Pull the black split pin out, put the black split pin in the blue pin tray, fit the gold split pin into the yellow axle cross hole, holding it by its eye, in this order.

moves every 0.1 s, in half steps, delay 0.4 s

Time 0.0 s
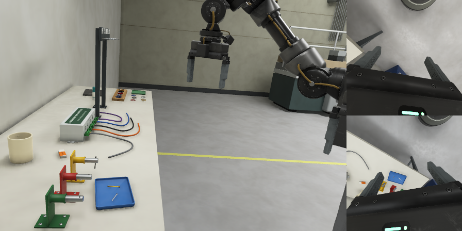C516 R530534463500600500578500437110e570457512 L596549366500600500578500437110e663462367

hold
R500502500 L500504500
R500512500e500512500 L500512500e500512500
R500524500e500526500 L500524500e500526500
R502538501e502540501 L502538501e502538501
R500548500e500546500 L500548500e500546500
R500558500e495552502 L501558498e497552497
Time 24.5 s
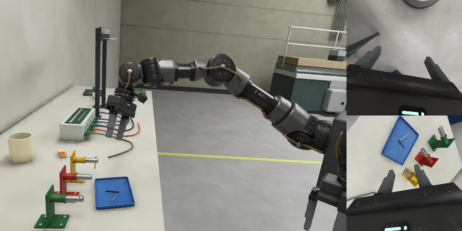C516 R460583455487590459460457419050e544524489 L596594366500600500578500437110e663507367

hold
hold
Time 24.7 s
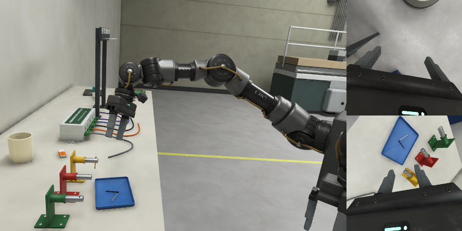C516 R460583455487590459460457419050e544524489 L596594366500600500578500437110e663507367

done
